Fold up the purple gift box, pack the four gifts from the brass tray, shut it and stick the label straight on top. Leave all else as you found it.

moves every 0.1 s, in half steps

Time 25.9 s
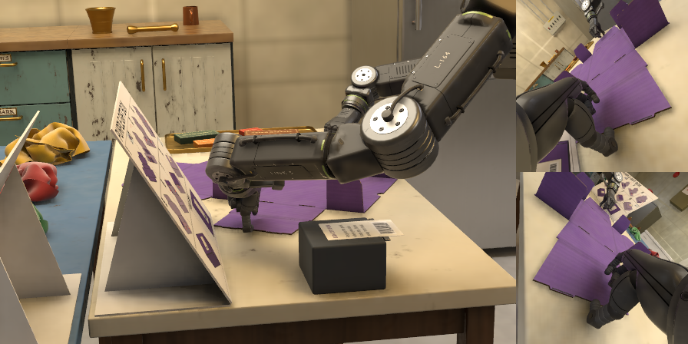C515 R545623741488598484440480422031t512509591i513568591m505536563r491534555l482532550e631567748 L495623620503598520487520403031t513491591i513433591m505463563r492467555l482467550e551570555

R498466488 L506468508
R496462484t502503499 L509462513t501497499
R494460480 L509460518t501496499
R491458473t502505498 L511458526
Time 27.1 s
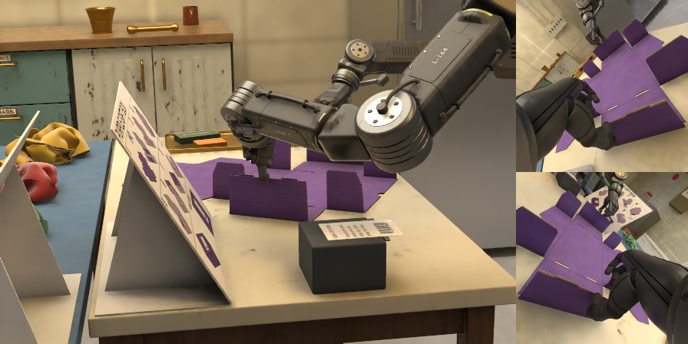C515 R538605723488598484440480422023t515516589i513568591m505536563r491534555l482532550e629564750 L502605638503598520487520403024t514484589i513433591m505463563r492467555l482467550e549568556

R475508434t499497501 L527508565t500502501e493512529
R477516435t499496501 L528518562t500503501
R479526439t498496501 L528528558t499503501
R481536447 L524536551t499503501
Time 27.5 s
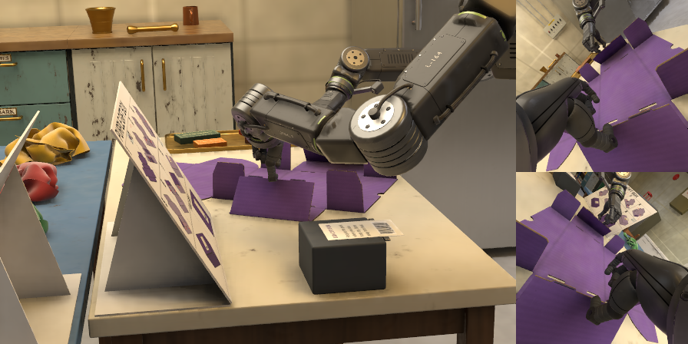C515 R533609713488598484440480423027t514512590i513568591m505536563r491534555l482532550e624568747 L506609648503598520487520403027t514487590i513433591m505463563r492467555l482467550e548570561

R485544454t499497500 L521544543t499503501
R487550462t499498500 L517548536
R489548470 L512548527t500502500
R494534480 L508534516
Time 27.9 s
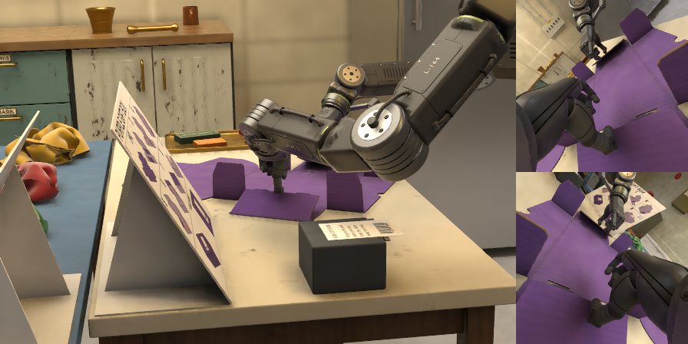C515 R531616707488598483440479422029t512510591i513568591m505536563r491534555l482532550e621572742 L509616654503598520487521403029t513489591i513433591m505463563r492467555l482467550e549574566

L505518506
hold
hold
Rt501500500
hold
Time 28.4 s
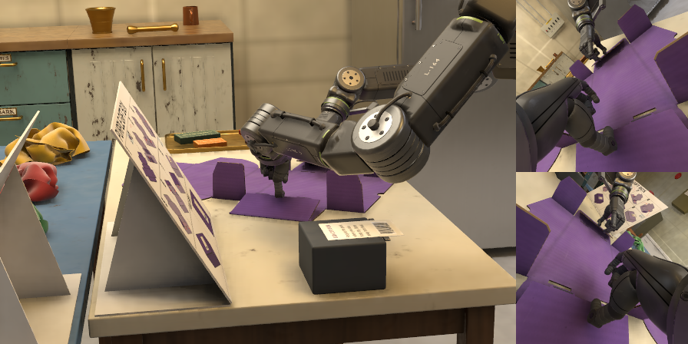C515 R531618706488598484440479423029t512510591i513568591m505536563r491534555l482532550e621573741 L509618655503598520487521403029t513490591i513433591m505463563r492467555l482467550e550575567

R502484504 L500482496
R507452512497500504500 L495452487504500500500
R513424516499498507500t502501500 L496424480505502504500t500499500
R521410518506494508500 L504412473501504511500
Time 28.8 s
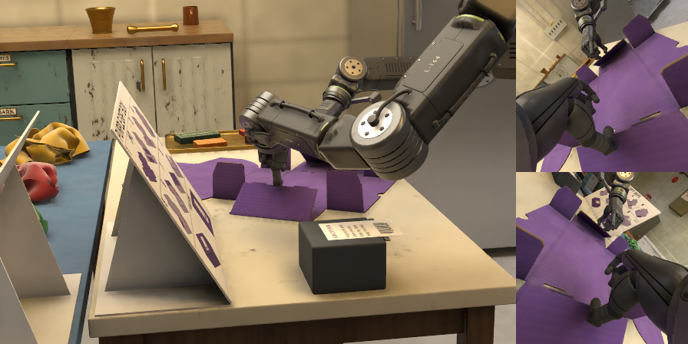C515 R532610708485598483441478422029t514511591i513568591m505536563r491534555l482532550e623571744 L509610653502598522486522403029t513489591i513433591m505463563r492467555l482467550e549573564

R528410515515492508500 L511410469493508517500
R533410512524490508500t499500500e518450543 L515410469490510523500
R529426507523492508500 L516426474489510522500
R520454503514494506500 L510454484
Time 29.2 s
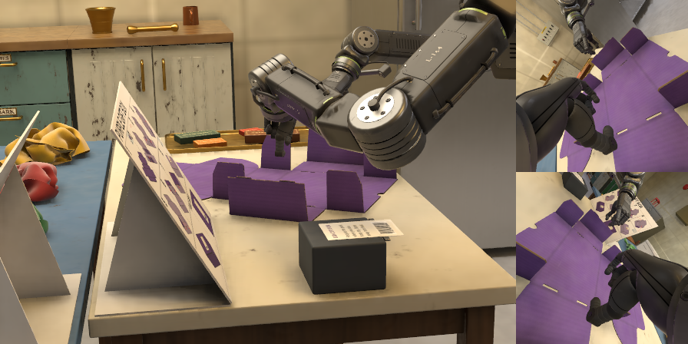C515 R536597710482598494445484418028t513511591i513568591m505536563r491534555l482532550e626563750 L510597648491598518480516403028t513489591i513433591m505463563r492467555l482467550e547567557

hold
R502496499502498499500
R500500500 L502500499
hold
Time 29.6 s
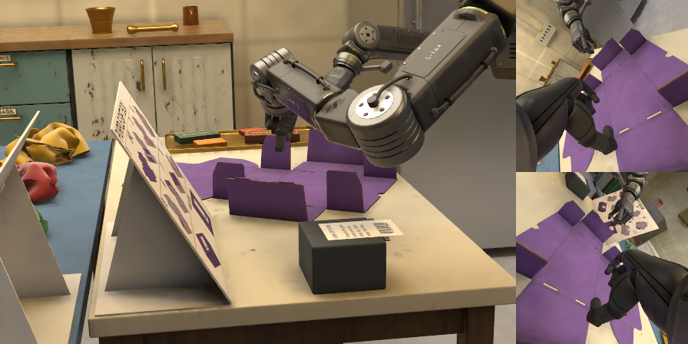C515 R537595711481598496447487416029t513511591i513568591m505536563r491534555l482532550e627562751 L510595647489598516478514403028t513489591i513433591m505463563r492467555l482467550e546566556

hold
Lt501501503i500497504m500501503r500500501
Lt502507510i501490511m499499518r500501512l501501503
Lt501514512i502483512m498481535r498491533l501500521
Lt498519509i503485508m499453537r497466545l498480538
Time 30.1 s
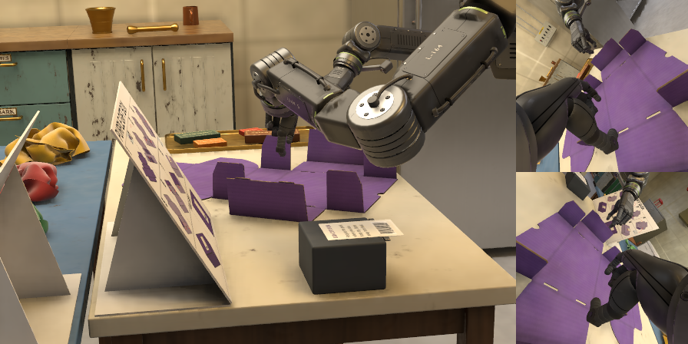C515 R537595711481598496447487416029t513511591i513568591m505536563r491534555l482532550e626562751 L510595647490598516478514403042t514496600i514421602m504461582r492468569l483469557e547566556

Lt499514504i504490502m499455524r496445533l493451533
Lt499508500i503496500m500467508r499458515l494450516
Lm500484500r501477501
Lr501489498l500487495
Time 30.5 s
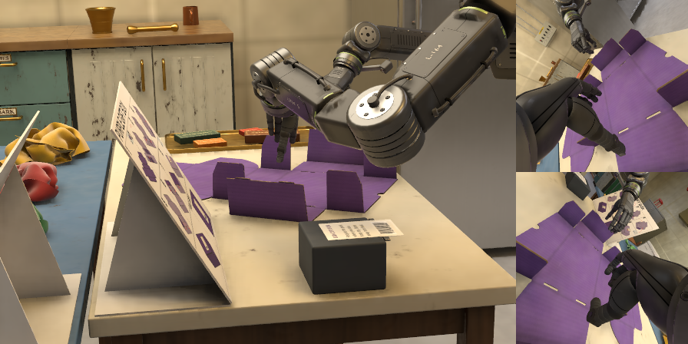C515 R537595711481598496447487416029t513511591i513568591m505536563r491534555l482532550e626562751 L511595647490598516478514403080t513510603i517411604m503414606r489417604l477419589e547566556

Ll500493496
Lm500499500
Rt501499502i500502504m500500502r500500501
Rt501494509i500508511m499503516r500497508l500500502
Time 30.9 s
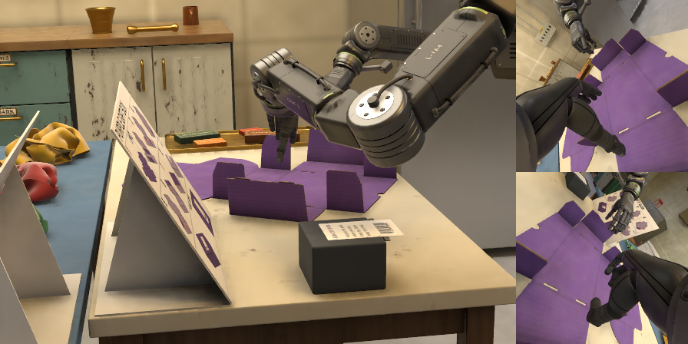C515 R537595710481598496447487416029t513511591i513569592m505536563r492534555l482532550e626562751 L510595647490598516478514403080t513510603i518411604m503410605r489410602l477413586e547566556

Rt501487513i502516513m499520535r499508532l501500520
R502498499t499482510i503517508m499540537r497530545l498518538
Rt500485504i505509503m499549525r498551537l493547535
Rt499492500i502503500m499536508r499546516l493550518
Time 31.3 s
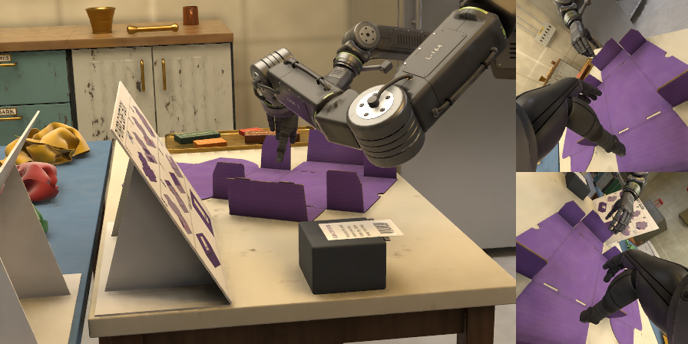C515 R537595710481598496447487416074t513493604i516588604m504571604r489559601l480549588e626562751 L510595647490598516478514403080t513510603i518411604m503410605r489410602l477412586e547566556

Rt499496499i502501500r500530501l496537499
Rm500506500r500513498l500516494
Rm500502500r500506499l501507496
hold
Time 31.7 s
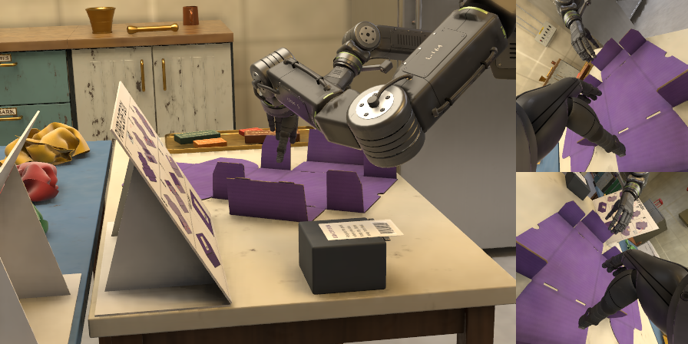C515 R537595710481598496447487416081t512489603i518589604m503589605r489588602l476585587e626562751 L510595647490598516478514403080t513510603i518411604m503410605r489410602l477412586e547566556

hold
R483496468503500489500 L537500489497506508500t500493501i500505501m500503500r500503500l500502501
R464492435504500478500 L573502480496510518500t500488501i500511501m500509500r500509500l500506503
R451492411507498471500 L599502473494514523500t500485501i500514501m500512500r500513500l500508504
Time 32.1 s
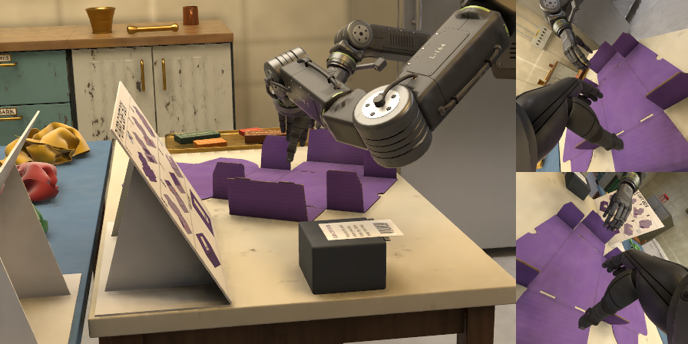C515 R533595704489599497446492416081t512489603i518589604m503589605r489590602l477585587e621563749 L517595645484598515474511404071t513502605i518419605m503416605r489416602l476416587e548566553

R447496404507498471500e383488458 L606504469493516526500t500488500i500512500m500512500r500512500l500509504
R449512407e400490455 L609504470492518524500t500488500i500511500m500512500r500512500l500511504
R452528412503500492500 L605504472494518523500t500487500i500511500m500512500r500512500l500512502
R455540415 L580502481495514516500t500493500i500511500m500512500r500512500
